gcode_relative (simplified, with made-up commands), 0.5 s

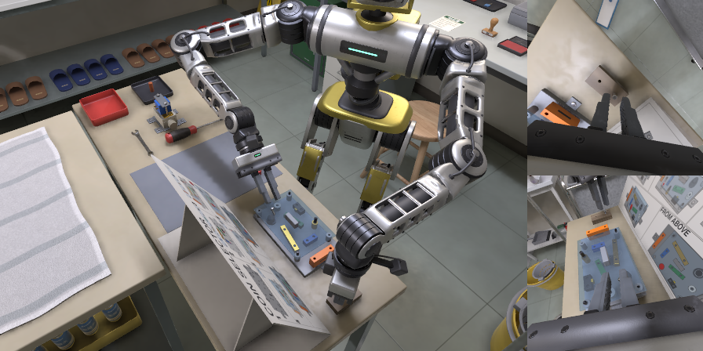R 448 -75 69, 45 68 -58, 83 -55 0, 15. L 598 165 49, 0 0 -100, 100 8 0, 18. Base. Camera 1008 202 803, -61 -33 -73, -47 88 0

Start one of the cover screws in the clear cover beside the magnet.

T1 G91 G1 X1.6 Y-1.6 Z-5.9 A3.9 B-2.4 C-6.8 S15.0
